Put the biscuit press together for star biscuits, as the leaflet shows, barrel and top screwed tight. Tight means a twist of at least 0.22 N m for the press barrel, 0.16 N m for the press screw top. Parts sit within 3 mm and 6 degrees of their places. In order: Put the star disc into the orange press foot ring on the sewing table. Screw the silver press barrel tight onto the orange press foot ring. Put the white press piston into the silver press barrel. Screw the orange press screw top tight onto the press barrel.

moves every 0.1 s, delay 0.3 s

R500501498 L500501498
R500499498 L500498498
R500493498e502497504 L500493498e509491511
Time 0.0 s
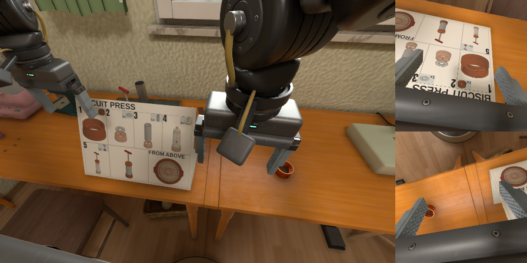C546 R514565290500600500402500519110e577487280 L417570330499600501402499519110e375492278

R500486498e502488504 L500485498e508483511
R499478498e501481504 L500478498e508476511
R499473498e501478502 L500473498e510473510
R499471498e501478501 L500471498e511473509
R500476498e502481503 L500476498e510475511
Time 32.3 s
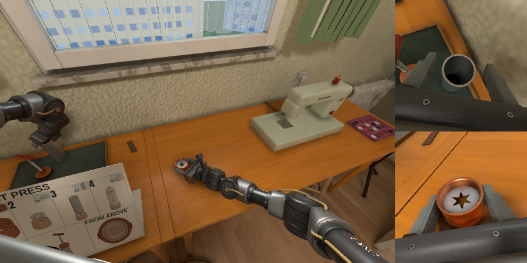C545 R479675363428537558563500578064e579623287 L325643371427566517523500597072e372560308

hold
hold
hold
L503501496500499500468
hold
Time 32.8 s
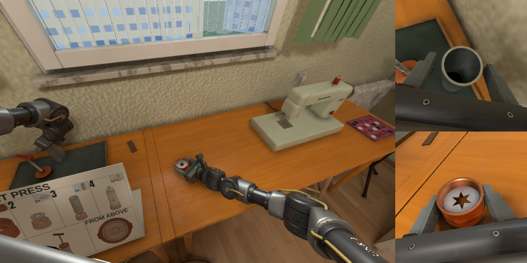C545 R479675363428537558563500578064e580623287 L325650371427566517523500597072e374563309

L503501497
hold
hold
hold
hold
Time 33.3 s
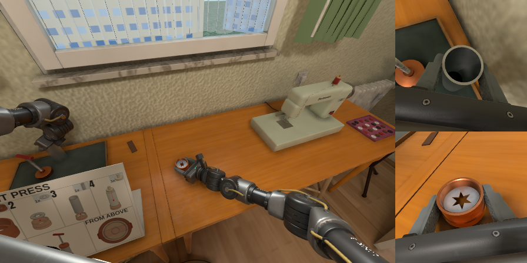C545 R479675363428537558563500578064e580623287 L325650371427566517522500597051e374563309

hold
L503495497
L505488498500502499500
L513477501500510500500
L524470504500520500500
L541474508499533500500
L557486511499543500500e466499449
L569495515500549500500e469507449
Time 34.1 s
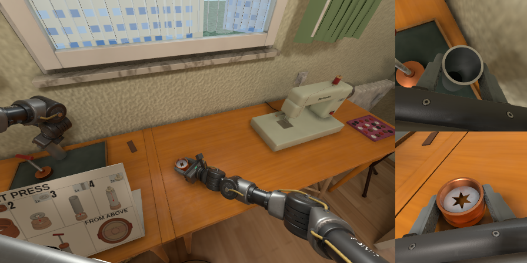C545 R479674363428537558563500578064e580623286 L327645371428567521528500596051e371560306

L573499517500550500500e478511458
L576499519500551499500e486508471
L578500517500551499500e492506483
L579499514501551499500
L580500510501552500500
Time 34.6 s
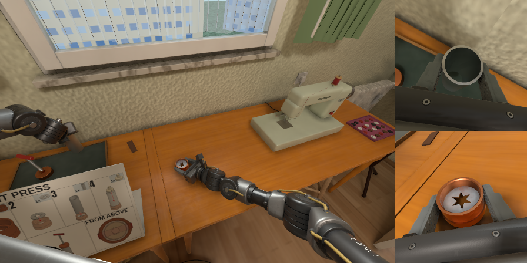C545 R479675363428537558563500578064e580623287 L353639378458567561583501556051e358558286

L580500504501551500500
L581499498500551500500
L582500492500551499500
L583500486500552499500
L583501480500552500500
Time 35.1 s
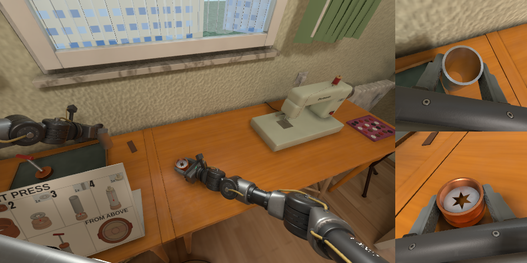C545 R479675363428537558563500578064e580623287 L390638384519567572597501474051e357559285

L582500475500550500500
L583500471499547500500
Re484498504 L582500470499541500500e540496544
L581500471500528500500e534498536
L579501473500515500500e527503526
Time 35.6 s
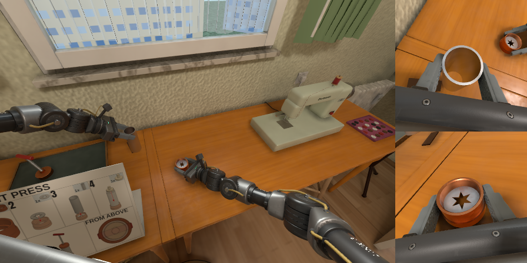C545 R479675363428537558563500578064e580623287 L429639378567567533543501410051e367558301

L574501476500506500500e522506519
L566500481
L550501486
L532503490
L514506493
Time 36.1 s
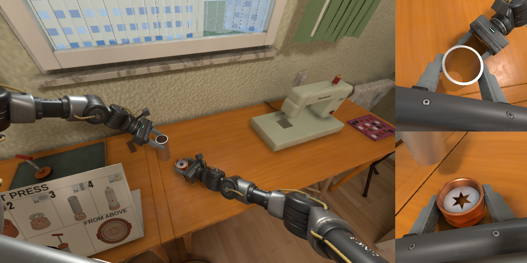C545 R478674363428537558563500578064e578623286 L466639364574568502502500400051e383556319

L501507494
L493505496
hold
L499500498
hold
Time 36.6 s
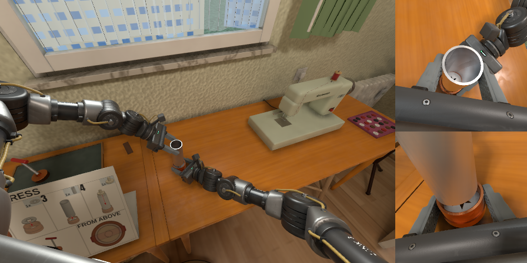C546 R471674360428537558563500578064e568623284 L476641358573568501502500400051e380559319

hold
hold
hold
hold
L499500498
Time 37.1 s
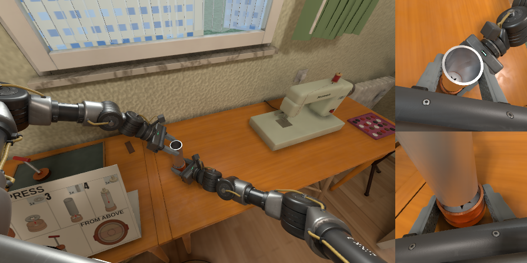C546 R473674361428537558563500578064e572623285 L477641359574567502502501400051e385559321

hold
L496500498
hold
hold
hold
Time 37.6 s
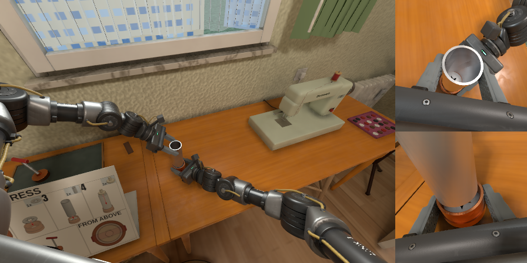C546 R471674360428537558563500578064e569623284 L475641358574567502502500400051e381559319

L502501498
hold
L501502498
L501503499
hold
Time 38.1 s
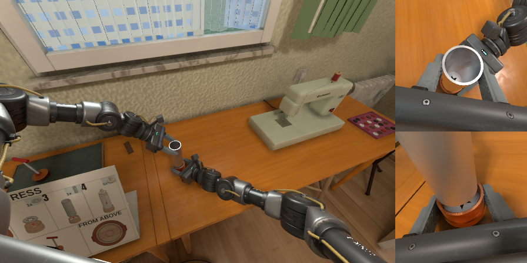C546 R471674360428537558563500578064e569623284 L475641358574567502502500400051e381559319

L501502499
hold
hold
hold
hold
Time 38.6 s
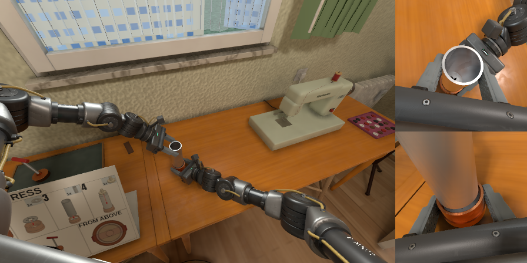C546 R471674360428537558563500578064e569623284 L476642358574567502502500400051e382560319

L501501498
L501504498
L501507498
L501508499
L501507499
L500505499
L500504498
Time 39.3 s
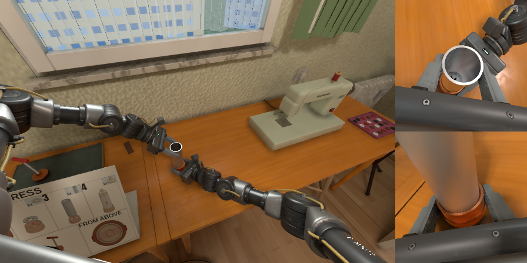C546 R471674360428537558563500578064e569623284 L476644358574567502502500400051e382561320

hold
L500504499500500500516
hold
hold
hold
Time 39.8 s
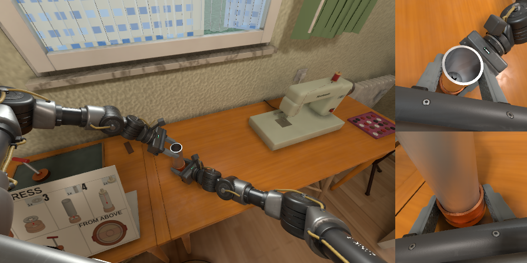C546 R472674360428537558563500578064e570623284 L476645358574567502502500400051e383562320

L500500498500500501500
L500500498500500506500
L500501498500500513500
L500501499500500521500
L499501499499499527500
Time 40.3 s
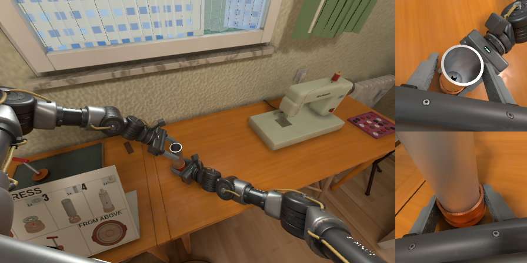C546 R472674360428537558563499578064e569623284 L476646358574567501502500400067e383562320

L499501499498494530500
L498502499497485532500
L497502499494470532500e570475521
L497501499492456530500
L498500499490447524500
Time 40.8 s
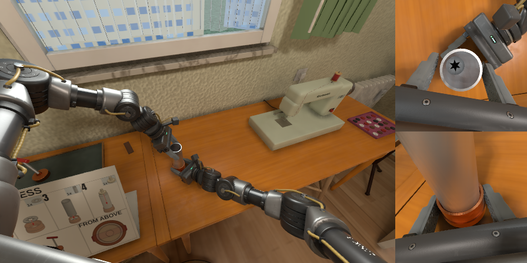C546 R471674360428537558563499578064e569623284 L475647358543590502507499400067e396551327

L499500498490444517500
L499501497493443509500
L499501497497443503500
L499501497499443501500
L499501498500443500500e504513502
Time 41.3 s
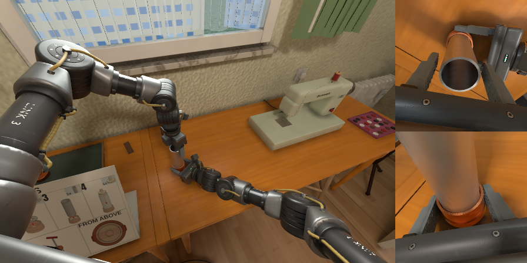C546 R471674360428537558563500578064e569623284 L474646358502600501576500435067e422544334

Re493498502 L501501498500444500500
L501501498500444500500
L500502497500444500500
L500499499500444500500e506505501
L500501498500444501500e509502502
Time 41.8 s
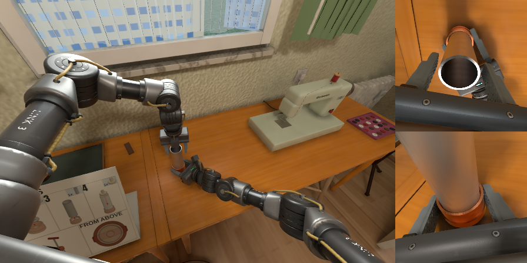C546 R471675360428537559563499578064e569623284 L474647358500600500597500526067e423550335

L500501498500443501500e511503501
L501501499500443500500e509502501
L500500499500443500500
L500500498500444500500e508502501
L500501498500444500500
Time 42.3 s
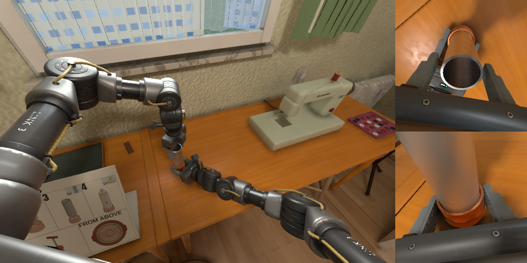C546 R471674360428537558563499578064e569623284 L474647358500600500534500594067e422552335

L500500498500444500500e508500501
L500501498500444500500e508501501
L500500499500445500500
L500501498500447500500
L500500498500460500500
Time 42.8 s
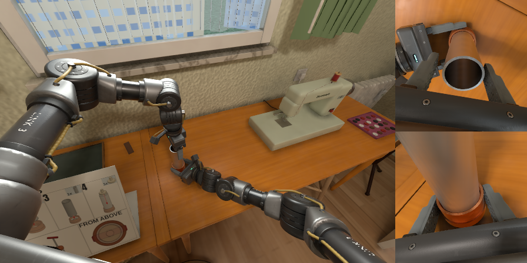C546 R471675360428537558563499578064e569623284 L474647358500600500443500582067e422553335

L500501498500474500500e508503501
L500501498500488500500
L501500498500496500479
hold
hold
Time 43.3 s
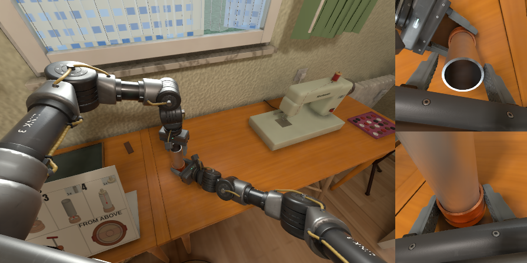C546 R471674360428537558563499578064e569623284 L474647358500600500404500527067e421555335

hold
L501501498500500500500
hold
L501501498500500500493
L501501498500500500504
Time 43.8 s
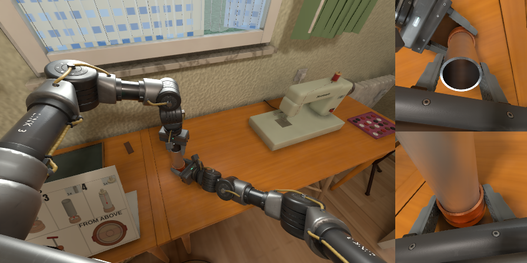C546 R472674360428537558563500578064e569623284 L474647358500600500403500526052e421554335

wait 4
L501501498500524500500
L501501498500548500500
L501501498500562500500e512490501
L501501498500563500500
L501501499500564500500
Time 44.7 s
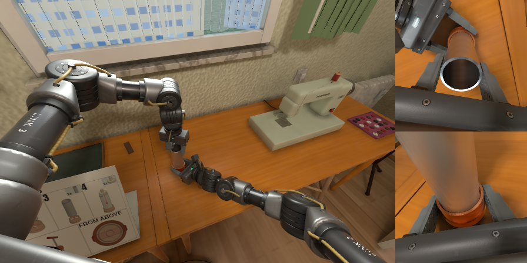C546 R471674360428537558563500578064e569623284 L474647358499600500406499534051e422553335

L501501498499563500500e512491501
L501501498499563500500
L501501498500563500500e515489500
L501501498500564500500
L501501499500564500500
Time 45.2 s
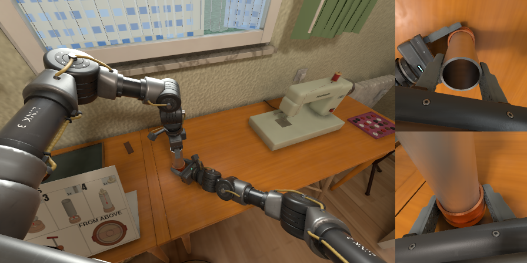C546 R471674360428537558563500578064e569623284 L474647358499600500484500599051e424547335

L501501499500563500500e510501501
L500501499500562499500e504505501
L500501499500562499500e504505501
L501501499500563499500e504506501
L502501499501563499500
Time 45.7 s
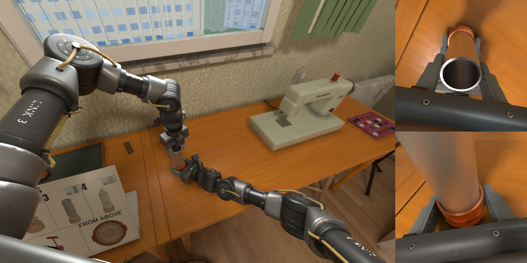C546 R471674360428537559563500578064e569623284 L474647358499600500580501560051e428541334

L502501499500563499500e504506501
L502501498500563499500e503506501
L501501498500562499500e505509502
L501501498500563499500e504509502
L501501498499563499500
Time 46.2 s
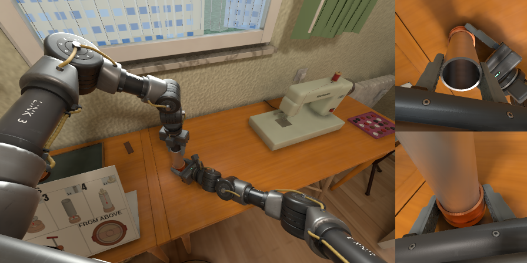C546 R472674360428537559563500578064e570623284 L474647358499600500591501458051e428541334

L501501498499563499500e505506501
L501501498499562499500
L501501498499562499500e504507501
L501501498499563500500
L501501498499564500500
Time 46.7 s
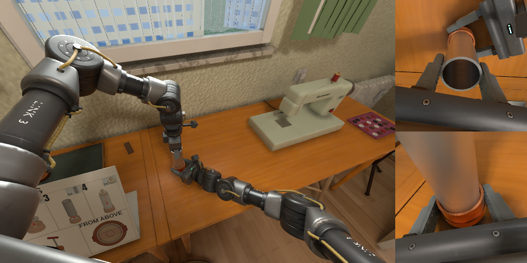C546 R472675360428537558563500578064e569623284 L474648358499600501507501400051e428542334

L501501498500559500500
L501501498500539500500
L501500498500517500512
hold
hold
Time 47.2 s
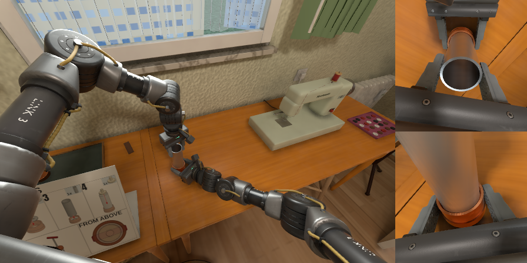C546 R472674360428537558563500578064e570623284 L474648358500600500417500445051e429539334

hold
L499501499500496500500
L500501499500477500500
L500501499500455500500
L500501498500441500500
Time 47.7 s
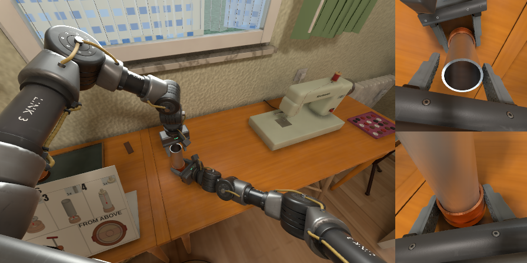C546 R471674360428537558563499578064e569623284 L474647358500600500409500458063e430538334

L499501498500438500500
L500501498500438500500
L500501499500438500500
L500501498500438500500
L500501498500438501500
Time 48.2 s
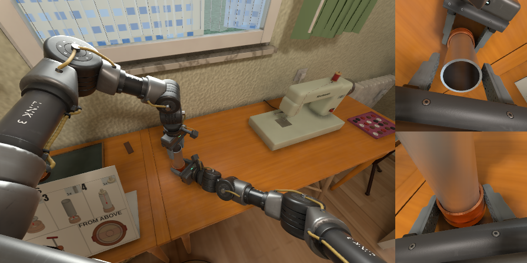C546 R471674360428537559563499578064e569623284 L474647358500600500458500409063e426543334

L500501498501438501500
L501501498501438500500
L500501498500438500500e503514501
L500500498500438500500e506508501
Re493498503 L500500498500439500500e508504501
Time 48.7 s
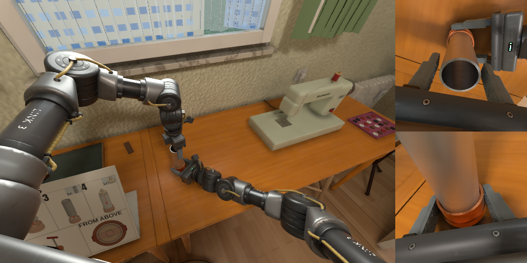C546 R472674360428537559563499578064e569623284 L474647358500600500559500419063e423550335

L500500498500439500500e508500501
L500501498500439500500
L500501499500439501500e509505502
L500502498500438501500e509504502
L500500499500443500500
